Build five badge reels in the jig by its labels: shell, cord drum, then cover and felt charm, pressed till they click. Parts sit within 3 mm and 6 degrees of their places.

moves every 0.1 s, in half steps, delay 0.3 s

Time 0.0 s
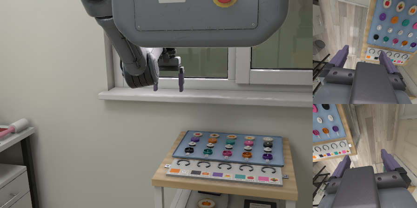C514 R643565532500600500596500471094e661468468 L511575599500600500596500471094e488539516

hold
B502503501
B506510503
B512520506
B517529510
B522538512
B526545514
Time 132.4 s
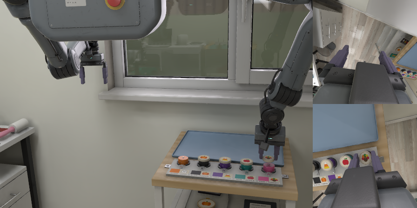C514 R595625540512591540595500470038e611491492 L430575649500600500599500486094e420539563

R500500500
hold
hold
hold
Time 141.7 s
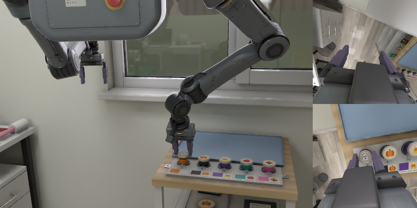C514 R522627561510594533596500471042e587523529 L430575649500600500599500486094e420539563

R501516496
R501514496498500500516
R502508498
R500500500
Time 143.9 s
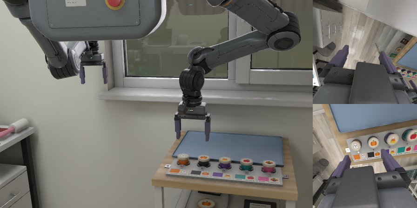C514 R531609553500600503596501471094e596514525 L430575649500600500599500486094e420539563

hold
R500500500
hold
hold
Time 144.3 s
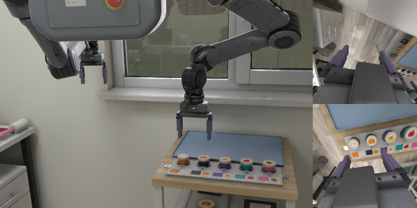C514 R532609553500600500596500471094e596514525 L430575649500600500599500486094e420539563

hold
hold
hold
hold
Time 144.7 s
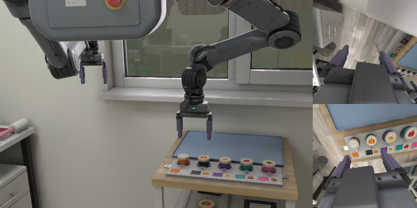C514 R532609553500600500596500471094e596514525 L430575649500600500599500486094e420539563

hold
hold
hold
hold
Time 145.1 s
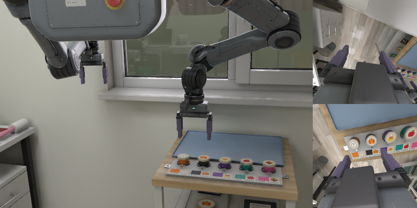C514 R532609553500600500596500471094e596514525 L430575649500600500599500486094e420539563

done
